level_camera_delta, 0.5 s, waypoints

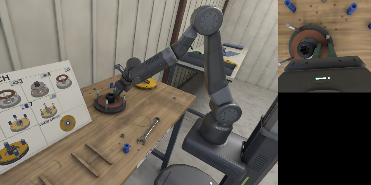R -65 491 812, -36 91 23, 53 0 85, 24. Base. Camera 536, 7 49 87, 99 -13 0

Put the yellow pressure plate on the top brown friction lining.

R500493500500500500515 B500500500
